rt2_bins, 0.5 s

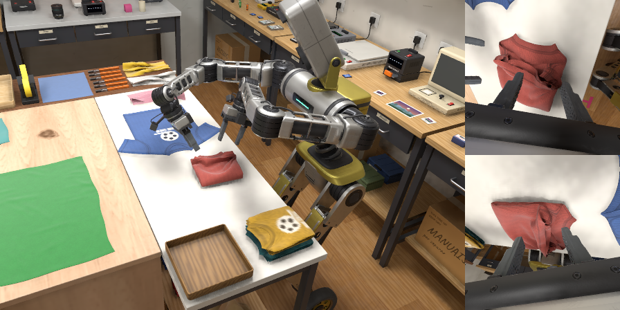R 453 -147 944, -38 37 -85, -9 -93 -37, 59. L 318 -132 945, 38 11 -92, -91 22 -35, 60. Base. Camera 905 961 1767, -39 -71 -58, -89 45 5

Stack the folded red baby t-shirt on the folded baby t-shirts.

0 126 133 127 122 135 130 96 129 130 128 102 122 195 99 128 128 128
